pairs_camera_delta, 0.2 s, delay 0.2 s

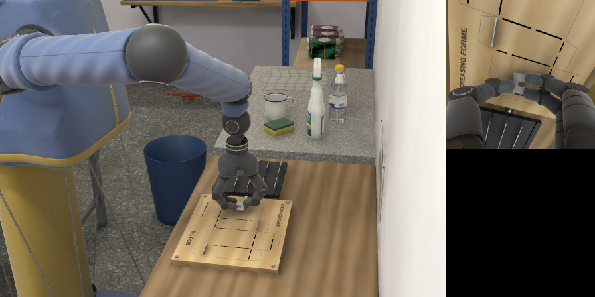R 46 164 1724, 4 90 44, -100 5 0, 15, tips 0 -22 159, 15 16 160, -15 16 160. Base. Camera 936, -4 -90 -44

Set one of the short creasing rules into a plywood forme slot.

position x=+0 y=-14 z=-7 grip=-15 thumb thumb_x=+0 thumb_y=+2 thumb_z=-1 index index_x=+0 index_y=-2 index_z=-1 middle middle_x=+0 middle_y=-2 middle_z=-1 | base forward=+0 left=+0 turn_left=+0.0
